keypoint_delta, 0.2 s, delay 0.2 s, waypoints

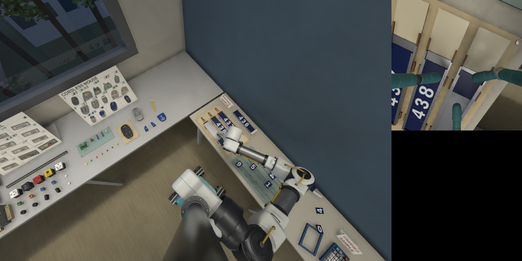R 215 1118 356, 0 98 19, -87 10 -49, 57, tips 0 -35 183, 30 17 183, -30 17 183. Base. Camera 1146, 0 93 36, 100 0 0

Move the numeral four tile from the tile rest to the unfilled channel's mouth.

R580490440500506467499496515t500505489i496497490m504497490 B500500500
